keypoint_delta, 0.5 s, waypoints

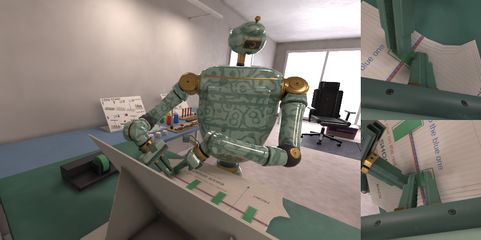R -29 377 631, 64 77 -2, -58 46 -67, 13. L -1 386 663, -70 69 19, 27 1 96, 0. Base. Camera 404, 1 25 97, 100 -5 0

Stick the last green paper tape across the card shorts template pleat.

R464474506500500501500500501 L500502499503502505500502497 B500500500
